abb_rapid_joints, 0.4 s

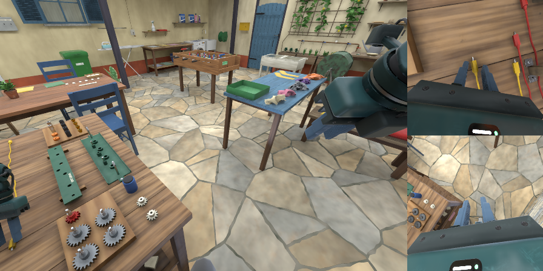R joints 130 64 -90 134 99 -93 70, 366 -223 408, 51 0 -86, 1 -100 0, 25. L joints 75 58 -124 35 -61 89 -11, 335 603 29, -48 -15 -86, -31 95 1, 30. Torso joints 483. Base. Head 0 35. Camera 117 0 578, 82 0 -58, 0 -100 0
T_ROB_R: MoveAbsJ [130.3,63.9,-90.0,133.8,99.3,-93.2,69.6], vmax, fine, tool0;
T_ROB_R: g_MoveTo 25.3;
T_ROB_L: MoveAbsJ [75.5,58.0,-123.8,34.7,-60.5,88.5,-10.9], vmax, fine, tool0;
T_ROB_L: g_MoveTo 30.3;
Set_torso [483.3];
Set_base [0.0,0.0,0.0];
Set_head [-0.1,35.4];

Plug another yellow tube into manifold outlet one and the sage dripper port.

T_ROB_L: MoveAbsJ [72.7,56.3,-123.1,31.7,-59.3,87.9,-12.2], vmax, fine, tool0;
Set_base [-0.3,0.0,0.0];
